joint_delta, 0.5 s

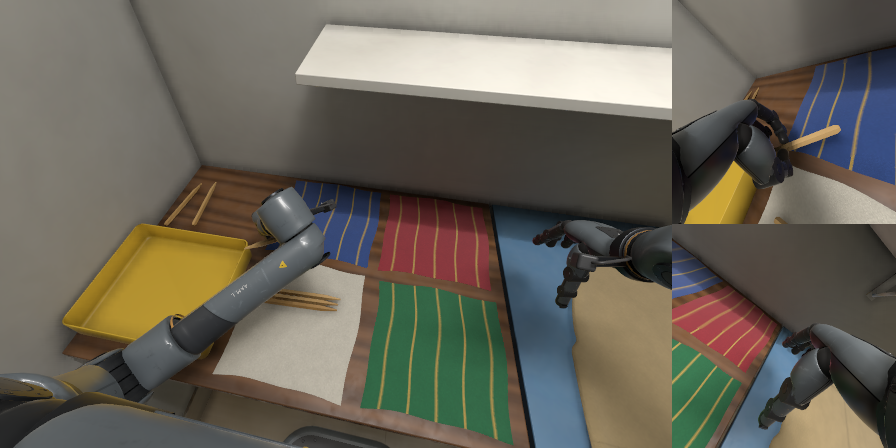R joints 58 110 -69 128 -110 42 -130, 462 -294 186, 0 0 -100, 100 -1 0, 96, tips 17 -13 122, 29 106 123, 6 107 125, -18 107 121. L joints 10 27 -33 114 -8 -101 82, 512 222 67, 1 -2 -100, -68 -73 1, 0, tips 17 -34 107, 25 -55 109, 6 -44 65, -13 -42 58. Torso joints 679. Base. Head 11 50. Camera 125 15 628, 62 13 -77, 20 -98 0

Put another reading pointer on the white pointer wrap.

Rt500500500 L422554446595495590425500t501497499i500504498m500500500r500500500
